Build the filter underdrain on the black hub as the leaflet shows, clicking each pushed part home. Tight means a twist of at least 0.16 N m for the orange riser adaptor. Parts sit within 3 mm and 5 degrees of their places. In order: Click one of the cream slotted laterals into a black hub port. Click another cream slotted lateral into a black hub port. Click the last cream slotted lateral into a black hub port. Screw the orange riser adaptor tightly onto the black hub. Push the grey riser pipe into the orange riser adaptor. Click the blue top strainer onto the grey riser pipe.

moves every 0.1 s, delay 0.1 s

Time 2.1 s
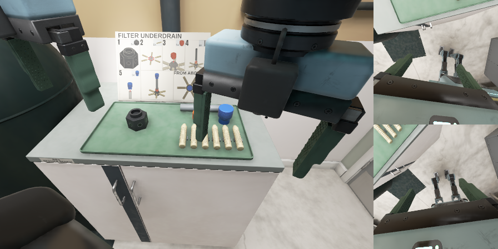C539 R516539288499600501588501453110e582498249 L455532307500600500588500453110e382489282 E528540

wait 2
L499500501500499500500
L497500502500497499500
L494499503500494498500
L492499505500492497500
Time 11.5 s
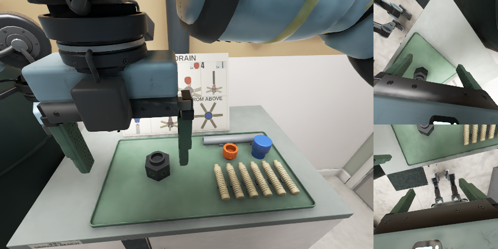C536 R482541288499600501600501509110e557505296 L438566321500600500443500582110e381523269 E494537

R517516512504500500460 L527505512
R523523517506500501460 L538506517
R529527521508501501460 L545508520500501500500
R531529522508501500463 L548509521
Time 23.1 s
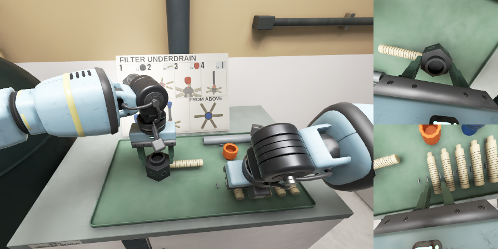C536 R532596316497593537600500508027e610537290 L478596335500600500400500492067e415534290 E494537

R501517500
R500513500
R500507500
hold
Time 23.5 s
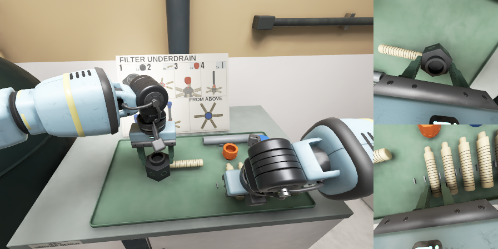C536 R532603316497593537600500509027e610541291 L478596335500600500400500492067e415534290 E494537

hold
R500500500500500500486
hold
hold
hold
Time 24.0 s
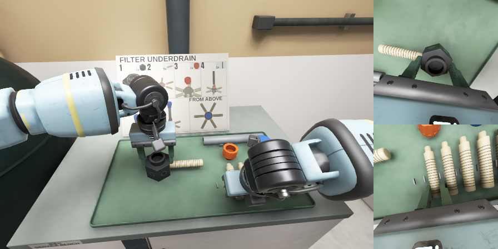C536 R532603316497593537600500508021e610542291 L478596335500600500400500492067e415534290 E494537

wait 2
R500493500
R499485499
R495474498500498500500e499483500
R489467495500494500500
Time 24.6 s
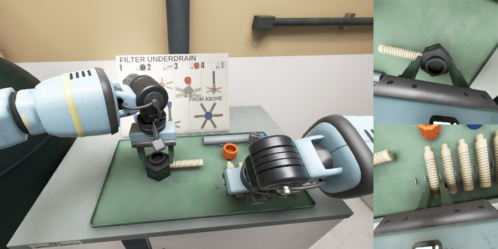C536 R532600316497593537600500509021e610540290 L478596335500600500400500492067e415534290 E494537

R476476490500489500500
R465489486500485500500
R461497484500482500500
R461500483500482501500
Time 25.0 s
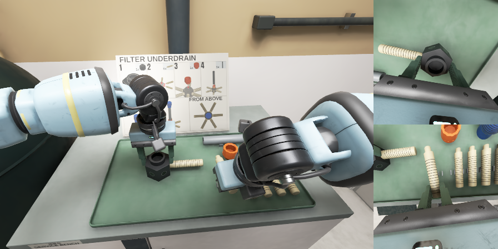C536 R522590312492593536597499524021e604534294 L478596335500600500400500492067e415534290 E494537

R462501483500482501500e472496513
R463501484500483500500 Le501497500
R468507488499486500500
R475515495499490501500
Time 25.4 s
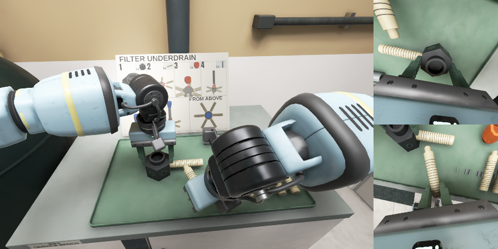C536 R505590305482593533587499549021e591532300 L478596335500600500400500492067e415533290 E494537

R485520502500494501500
R492519506
R494512508
R495505508
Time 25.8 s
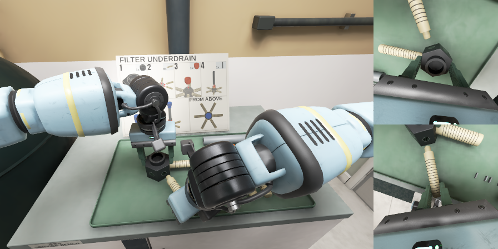C536 R497598305478593530581500558021e584537302 L478596335500600500400500492067e415533290 E494537

R497501505
hold
hold
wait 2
R498501503
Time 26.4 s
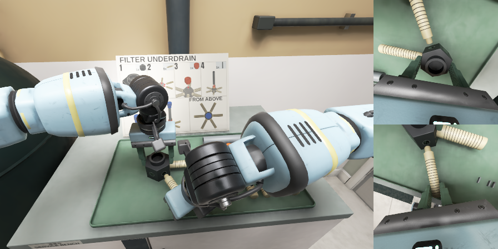C536 R496599307478593530582500558021e583538303 L478596335500600500400500492067e415533290 E494537

R497502505
R496502505
R496501506 L500501500
R495500508 L500503500
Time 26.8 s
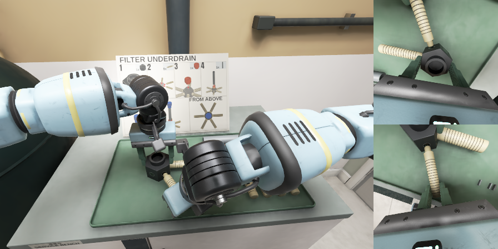C536 R494600308478593530582500558021e582539303 L478596335500600500400500492067e415533290 E494537

R494500508 L501504500
R494500509 L503505497
R495500508 L505505494
R494500510 L507505491
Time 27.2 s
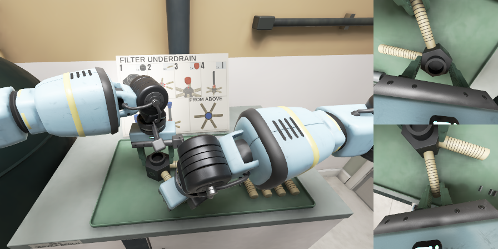C536 R492600312479593530582500558021e581539304 L478596335500600500400500492067e415533290 E494537

R492500513 L509505489
R491499512 L509506489
R492498512
R494498509 L507505492
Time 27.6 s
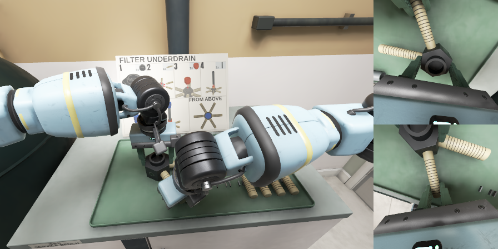C536 R492600312480594528582500558021e579539304 L477596335498600503400498491067e415532290 E494537

R496497505 L504504496
R499497501 L502503499
R501498498 L499502501
R502499497 L499501502
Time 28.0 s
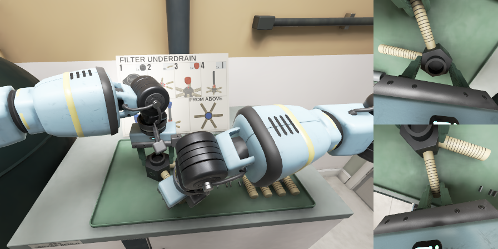C536 R492600312479594529582500557021e580539303 L478596335499600501400499492067e415533290 E494537

hold
hold
hold
R501501498501500500510 L499501501
R501501499501500500506
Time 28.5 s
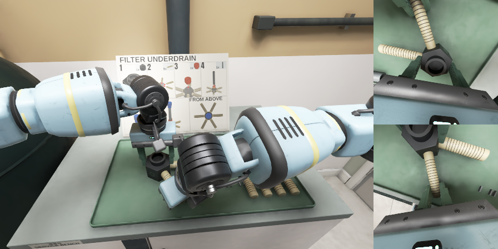C536 R492599312478593530582501557021e581539303 L478596335500600500400500492067e415533290 E494537

hold
R500499500
R499498500
R500496500
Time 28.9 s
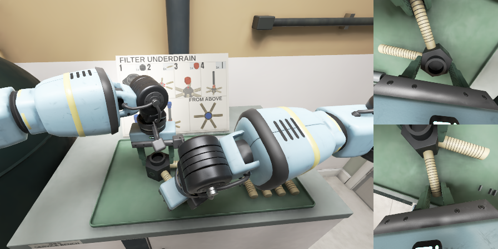C536 R493599311478593531582500557027e581539303 L478596335500600500400500492067e415533290 E494537

R501488499
R505481498
R521481501500506500500
R538486504500512500500 L500501500501498500500
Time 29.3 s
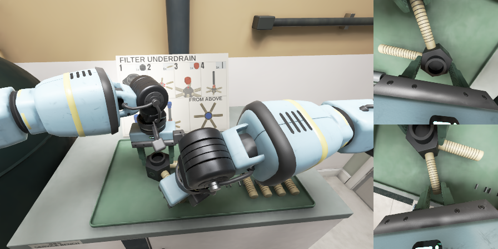C536 R493594311478593531582500557027e582537303 L478596335500600500400500492067e415533290 E494537

R548494506500515499500 L500501500500492500500
R552500508499517499500e541497483 L500501500500485500500
R554503508499518500500e544499479 L501501500501477500500
R554503508500517500500 L501501500501470500500
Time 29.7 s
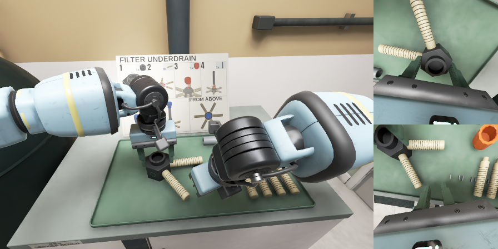C536 R513591313486593535593500538027e598534297 L478596335500600500402500480067e415533290 E494537

R551503508500516499500 L500501501501466500500
R545503507500515499500 L500501501500465500500
R533502505500511500500 L501501501501465500500e501493499
R520501503500507500500 L500500501501467500500
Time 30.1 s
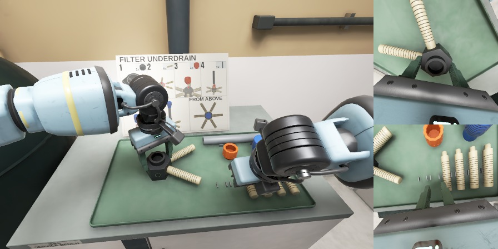C536 R535592316495593537599500514027e615536286 L478596335500600499423500436067e415532290 E494537

R509501502 L500501501500473500500
R502501501500501499500 L500501501500481500500
L500501500501490500500
hold
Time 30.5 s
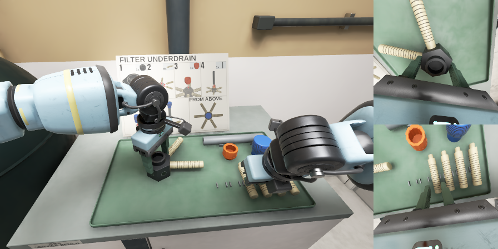C536 R541592317497593537600500507027e618537283 L478596335500600500455500411067e416531290 E494537

R500500500 L500500501
hold
hold
R500506500
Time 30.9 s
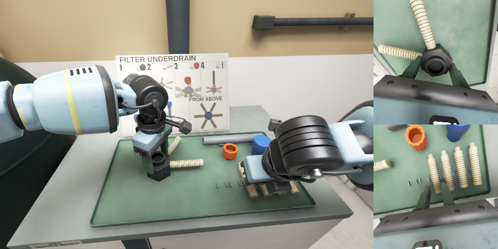C536 R541592317498593537600500507027e618537283 L478596335500600500457500410067e416530290 E494537

R501513500500499500500
R501517500
R501519500
R501517500
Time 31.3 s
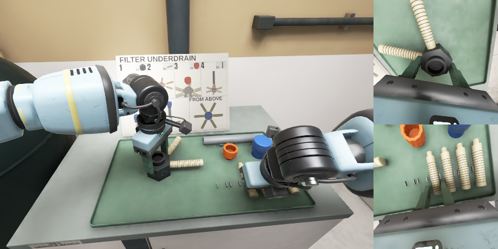C536 R541598317497593537600500508027e618539283 L478596335500600500457500410067e416530290 E494537

R501513500
R500507500
hold
R500500500
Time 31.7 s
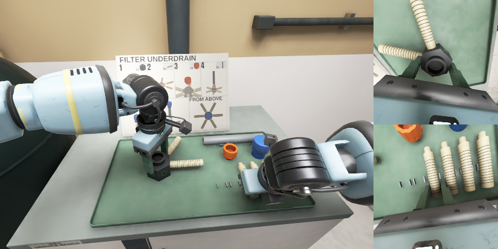C536 R541603317497593537600500508027e618542284 L478596335500600500457500410067e416530290 E494537

R500500500500500500486
hold
hold
hold
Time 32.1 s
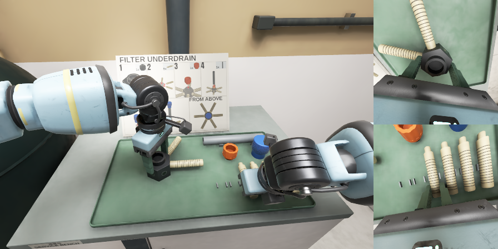C536 R541603317497593537600500508021e618542284 L478596335500600500457500410067e416530290 E494537

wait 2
R500494500e502493499
R499485499500499500500
R494474498500498500500
R486468495500495500500
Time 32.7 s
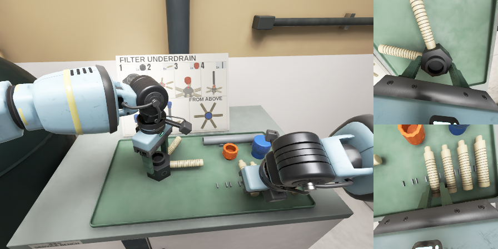C536 R541598317497593537600500509021e618540283 L478596335500600500457500410067e416530290 E494537

R470476490500489500500
R456489485500484500500e471490522
R450497483500482500500e465492524
R450500482500482501500e462495523
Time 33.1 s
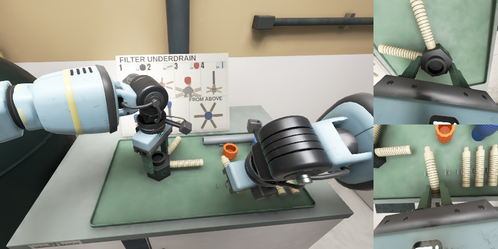C536 R526590312490593536596499528021e611534289 L478596335500600500457500410067e416530290 E494537

R450500482500482501500
R452501483500482500500
R460507488499486500500
R470515495499490501500
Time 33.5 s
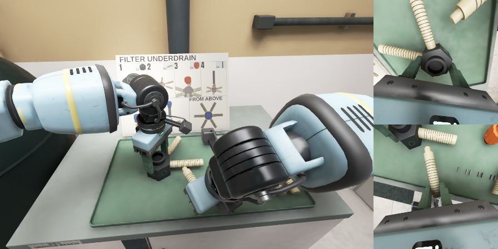C536 R505590304481593532585499552021e593532299 L478596335500600500457500410067e416530290 E494537

R482519502500495501500
R491520506
R494513508
R495505508
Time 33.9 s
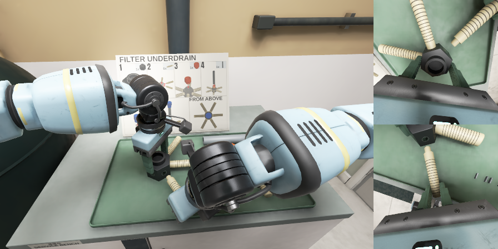C536 R497598305479593530582500558021e585538302 L478596335500600500457500410067e416530290 E494537

R497501505
hold
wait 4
R498500502
R496501505
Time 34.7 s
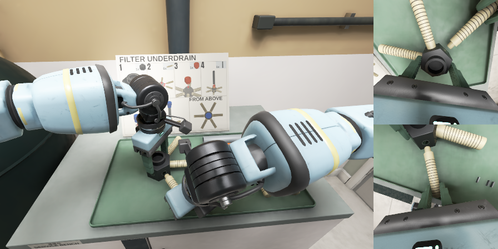C536 R496599307478593530582500557021e584539303 L478596335500600500457500410067e416530290 E494537

R495501506
R495501506 L500501500
R495500507 L500503500
R494500508 L500505500
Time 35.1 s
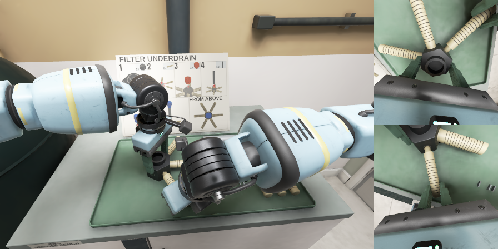C536 R494599309479593530582500557021e582539303 L478596335500600500457500410067e416530290 E494537

R494500510 L502505497
R495500508 L504505494
R494500510 L507505491
R492500512 L509506489
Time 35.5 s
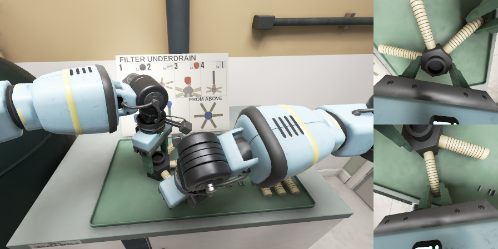C536 R492599312479593530582500557021e580539304 L478596335499600501458501409067e415530290 E494537

R491499513 L509506489
R492498512e496496500
R494497509e501498500 L507506493
R496497505e503501500 L504505496
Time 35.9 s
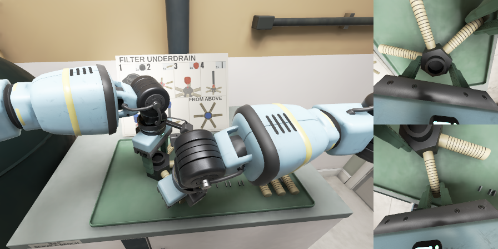C536 R492600312481594528582500557021e579539304 L477596335497600504458502409067e415529290 E494537

R499497501e504500499 L502503499
R501497498 L500502501
R502498498 L499501502
hold
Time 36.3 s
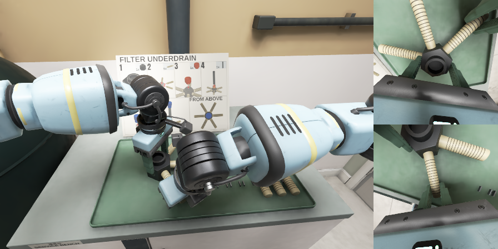C536 R493599312479593529582500557021e580539303 L478596335500600501457500410067e416530290 E494537

hold
R501500498501499500510 L499501501500499500522
R501500499501499500506
R500500499
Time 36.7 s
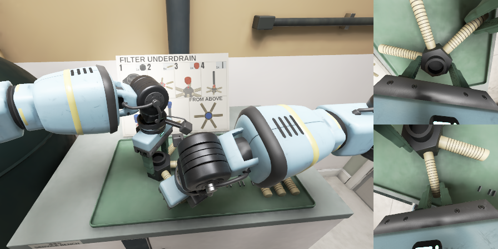C536 R493599312479593530582500557021e581539303 L478596335500600500458500409071e416530290 E494537

L500499500
R500498500 L500496499
R500495500 L500494500500502500500
R501488498 L500495500500511500500
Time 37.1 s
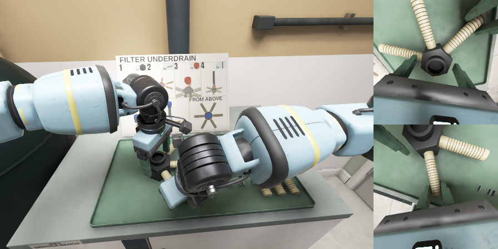C536 R493599312478593530582500558027e581539303 L478596335500600500458500409089e416530290 E494537

R505482498500501500500 L500498500500523500500
R520481500500505500500 L500500500500536500500
R535485502500509500500 L500501500500546500500
R546493505500512500500 L501500500500550500500
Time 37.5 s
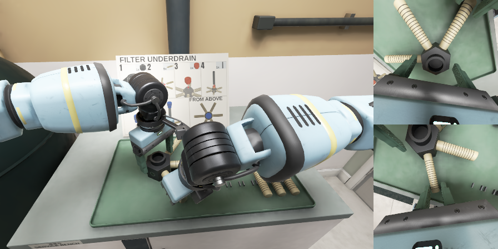C536 R497592311479593531583500555027e585535302 L478595335500600500430500428089e415531290 E494537

R551500507500514500500e543498482 L500500499500551500500
R553503508500515500500 L500500500500551501500
R552502507500514499500 L500501500500551501500
R552503507500514499500 L500501500499552500500
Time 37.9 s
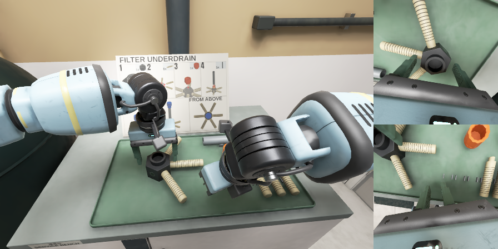C536 R518591314486593535593501537027e603534294 L478595335500600500400500498089e415533290 E494537

R551503507500514500500 L500500500499552500500e500501500
R549503506500513500500 L500500500500551500500
R544502505500512499500 L500499500500551500500
R531501504500509499500 L500500500500551500500
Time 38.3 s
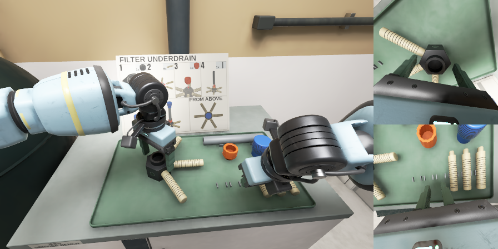C536 R541592317493593537599501517027e620537281 L478595335500600500428500569089e415534290 E494537

R519501503500505500500 L499500500500551500500
R509501502500502500500 L499500500500551500500
L500500500500549500500
L500501500500540500500
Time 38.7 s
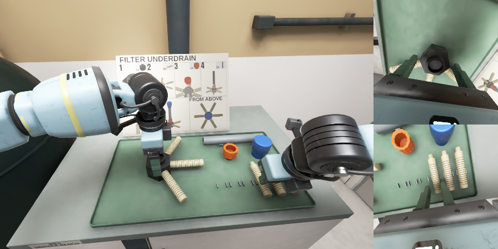C536 R551592318497593538600500508027e626539275 L478594335500600500498500600089e414536290 E494537

L500500500500529500500e500499500
Re498496501 L500500500499516500500
hold
hold
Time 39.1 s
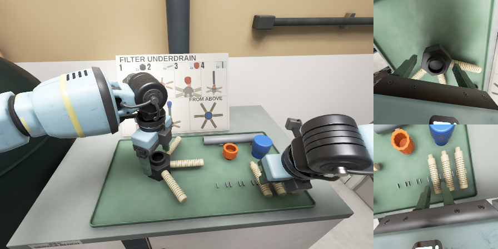C536 R550593318497593538600500508027e626538275 L478595335500600500542500591089e414536290 E494537

hold
hold
R500506499 L501502500
R501513499 L501503500
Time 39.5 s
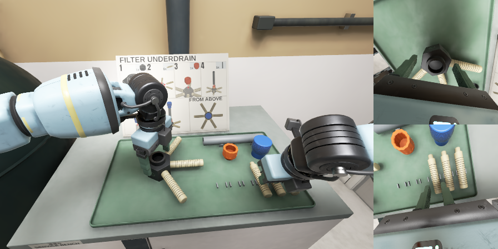C536 R550593318497593538600500508027e626538275 L478595335500600500542500591089e414537291 E494537

R501517500 L501504500500501500500
R501519500 L501504500
R500517500500499500500 L501503500
R500513500
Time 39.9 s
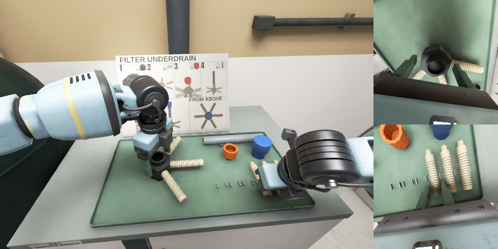C536 R551601318497593538600500508027e626541275 L478596335500600500543500590089e415537291 E494537

R500507500
hold
hold
R500499500500500500486 L500500500500500500467
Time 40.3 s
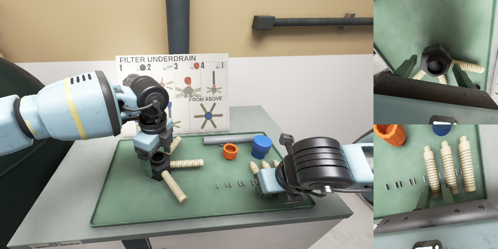C536 R551603318497593537600500509027e626543276 L478597335500600500543500590089e415537291 E494537

hold
R500500500
hold
hold
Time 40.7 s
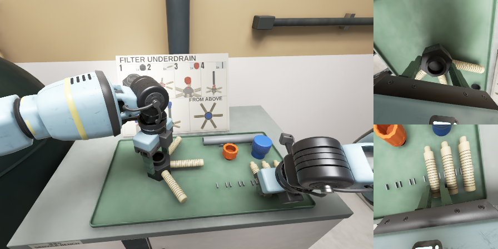C536 R551603318497593537600500509021e626543276 L478597335500600500543500590067e415538291 E494537

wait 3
R500494500 L500500500500494500500
R499486500 L500500500500488500500
R494475498500499500500 L500500500501481500500
R486469496500496500500e493482507 L500500500500475500500
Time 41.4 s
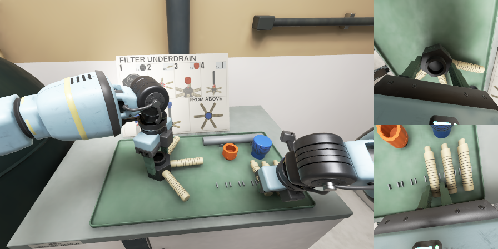C536 R550600318497593538600500509021e626541275 L478597335500600500535500594067e415537291 E494537

R471476492500492500500 L500500501500473500500
R457489487500488500500 L500500501501473500500
R450497485500486500500 L500500500500473500500
R449499484500485500500 L500500500500473500500
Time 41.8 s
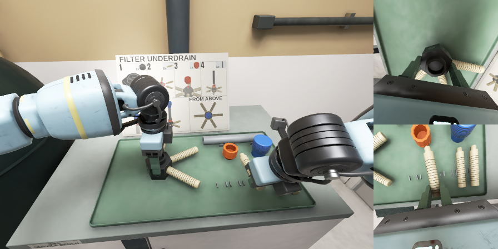C536 R539590314493593537598500520021e619535282 L478596335500600500496500600067e415537291 E494537

R450500484500485500500e461493528 L500500500501473500500
R451500485499486501500 L499500500500474500500
R450500485499486501500 L500500501500478500500
R453502486500487501500 L500500500500485500500
